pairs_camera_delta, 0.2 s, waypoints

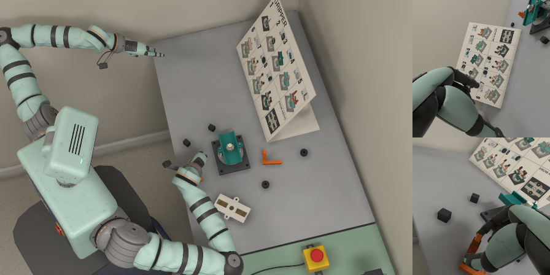R -43 83 1966, -24 14 96, 70 -66 27, 18, tips 12 18 105, 13 61 105, 6 37 62. L -194 -279 1958, 38 9 92, -92 -5 39, 61, tips 13 11 103, 13 -89 104, 5 -37 63. Base. Camera 1838, -7 -44 -89

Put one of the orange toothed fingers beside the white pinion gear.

R: position x=+0 y=+0 z=+0 grip=-9 thumb thumb_x=+0 thumb_y=+6 thumb_z=+0 index index_x=+0 index_y=-6 index_z=+0 middle middle_x=+0 middle_y=+0 middle_z=+0 | L: position x=+0 y=-1 z=+0 rotation rx=+0.0 ry=+0.2 rz=-0.6 grip=-1 thumb thumb_x=+0 thumb_y=+0 thumb_z=+0 index index_x=+1 index_y=+0 index_z=+0 middle middle_x=+0 middle_y=+0 middle_z=+0 | base forward=+0 left=-1 turn_left=+0.0
